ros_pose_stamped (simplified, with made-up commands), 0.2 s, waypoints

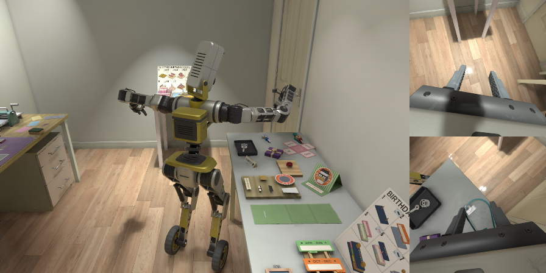R 542 -341 975, 6 51 -86, 99 -11 0, 54. L 392 665 880, 59 -3 -81, -6 -100 0, 53. Base. Camera -1324 -649 1657, 83 37 -43, 40 -92 -1
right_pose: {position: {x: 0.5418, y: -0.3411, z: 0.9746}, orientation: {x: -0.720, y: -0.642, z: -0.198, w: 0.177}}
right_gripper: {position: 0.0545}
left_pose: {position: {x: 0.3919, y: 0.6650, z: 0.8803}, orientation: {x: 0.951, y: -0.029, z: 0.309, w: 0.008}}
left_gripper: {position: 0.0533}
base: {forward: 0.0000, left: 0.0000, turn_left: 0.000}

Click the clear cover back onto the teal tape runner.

right_pose: {position: {x: 0.5407, y: -0.3410, z: 0.9747}, orientation: {x: -0.720, y: -0.642, z: -0.198, w: 0.177}}
right_gripper: {position: 0.0486}
left_pose: {position: {x: 0.3928, y: 0.6647, z: 0.8802}, orientation: {x: 0.951, y: -0.029, z: 0.309, w: 0.008}}
base: {forward: 0.0000, left: 0.0000, turn_left: 0.010}
